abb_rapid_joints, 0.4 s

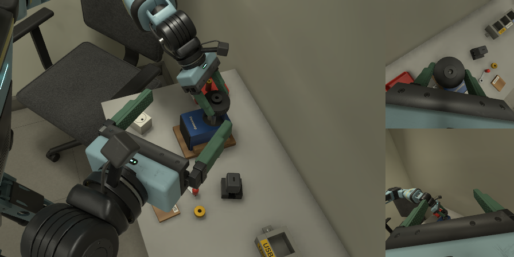R joints 72 36 -15 136 -111 64 12, 438 -102 496, 57 82 -7, 82 -56 12, 110. L joints 97 56 -88 112 -117 54 30, 544 209 151, 48 -31 -82, -54 -84 0, 69. Torso joints 461. Base. Camera 417 -403 884, 7 58 -81, 100 -6 4
T_ROB_R: MoveAbsJ [71.8,35.8,-15.3,135.6,-111.1,64.3,11.9], vmax, fine, tool0;
T_ROB_R: g_MoveTo 110.0;
T_ROB_L: MoveAbsJ [97.0,56.1,-88.0,112.3,-116.6,53.6,30.3], vmax, fine, tool0;
T_ROB_L: g_MoveTo 68.6;
Set_torso [461.1];
Set_base [0.0,0.0,0.0];

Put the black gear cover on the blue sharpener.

T_ROB_L: MoveAbsJ [94.9,55.7,-88.5,111.6,-118.9,52.1,30.9], vmax, fine, tool0;
T_ROB_L: g_MoveTo 53.2;
Set_base [-0.1,0.1,0.0];
